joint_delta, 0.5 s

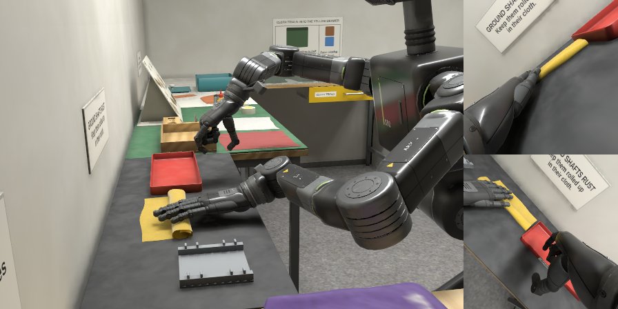R joints 110 47 -96 115 -113 65 -124, 524 -133 884, 0 1 -100, 95 31 0, 36, tips 15 12 112, 15 82 113, 6 43 74, -10 40 66, -21 39 60. L joints 72 37 -86 111 1 -77 88, 580 111 759, 44 2 -90, -90 -4 -44, 30, tips 55 -105 73, 26 -144 97, 4 -155 100, -17 -144 98, -40 -123 85. Torso joints 179. Base. Camera 571 1098 1212, -7 -96 -26, -100 8 -3

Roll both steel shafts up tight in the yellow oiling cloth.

R501500501500501501499501t500500500i500500500m500500501r500500500l500500500 L528473503398530572483501t501501501m500500501r500500500l500500500 B500500500
